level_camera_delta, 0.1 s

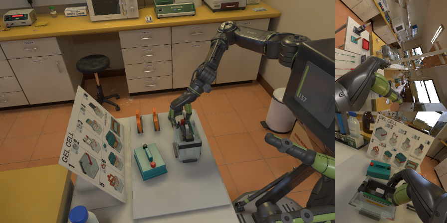R 29 649 727, 0 95 -32, -99 -4 -11, 18, tips 14 30 124, 24 63 125, 6 63 125, -10 40 62, -21 39 56. L 136 281 199, -97 -17 18, 23 -33 92, 96, tips 15 12 123, 21 -106 124, 4 -106 125, -13 -107 122, -28 -104 102. Base. Camera 1586, -2 62 78, 100 4 0

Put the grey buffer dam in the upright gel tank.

R500480500500500500501t500500500i500500500m500501500r500500501l500500502 L500500500 B500500500
